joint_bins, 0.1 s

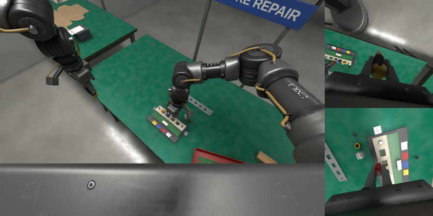R joints 76 9 -109 90 -69 -14 123, 462 -73 860, 0 0 -100, -74 68 0, 15. L joints 113 42 -120 117 -70 9 126, 471 301 1075, -1 0 -100, 60 80 0, 32. Torso joints 848. Base. Head 0 60. Camera 117 0 1527, 50 0 -87, 0 -100 0

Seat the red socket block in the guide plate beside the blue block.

127 127 128 127 128 127 128 23 128 128 128 128 128 128 128 0 128 128 128 128 128 128
